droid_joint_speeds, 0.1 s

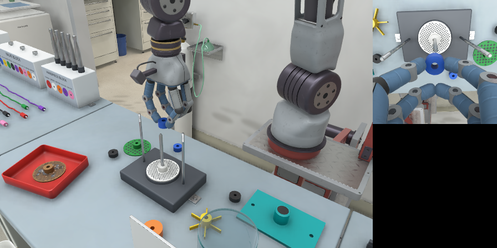R joints 25 5 116 -1 59 64, 677 -181 181, -1 -1 -100, 2 -100 1, 19, tips 19 -17 147, 18 18 147, -18 6 143, -18 -6 143. Torso joints 355. Base. Camera 1080 207 511, -65 -54 -53, -64 77 0

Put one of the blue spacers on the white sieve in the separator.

[-0.02, 0.10, 0.02, 0.00, -0.11, 0.02, 0.96, 0.000, -0.035, 0.014, 0.000, 0.045, 0.020, 0.000, 0.044, 0.015, 0.000, -0.041, 0.015, 0.000, 0.000, 0.000, 0.00]
